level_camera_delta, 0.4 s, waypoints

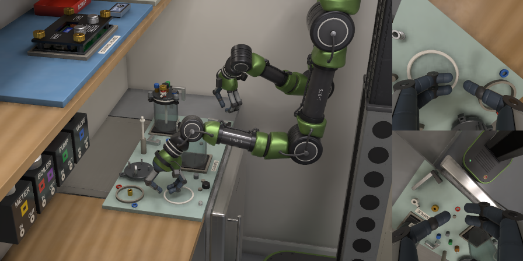R 114 976 1905, 0 100 0, 59 0 -81, 22, tips 0 -20 129, 12 19 131, -12 19 131. L -94 1078 1526, -8 100 -3, -95 -9 -31, 17, tips 0 18 130, 12 -16 131, -12 -16 130. Base. Camera 1117, 0 49 87, 100 0 0

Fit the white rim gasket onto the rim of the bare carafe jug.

R500500500500500500501t500500500i500500499m500500499 L500522499500500500501t500500500i500500500m500500500 B500500500
